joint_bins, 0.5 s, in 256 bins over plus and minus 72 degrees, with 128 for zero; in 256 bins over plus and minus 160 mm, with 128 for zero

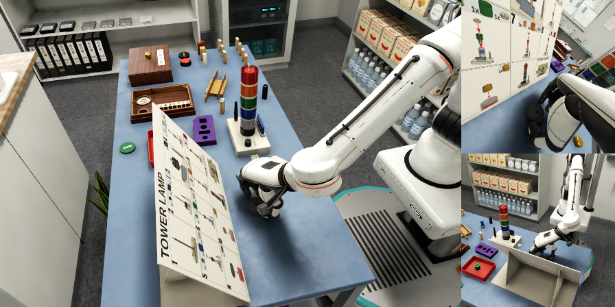R joints -14 22 107 -66 66 95, 629 -3 11, 1 -2 -100, 35 -94 2, 35, tips 22 27 164, 22 106 165, 9 62 105, -14 57 94, -30 55 85. Torso joints 355. Base. Camera 806 457 710, -16 -68 -71, -97 25 -2

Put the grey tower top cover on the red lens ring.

128 129 128 128 127 129 55 128 133 128 129 124 127 128 128 127 128 128 127 129 128 126 128 128 128 128
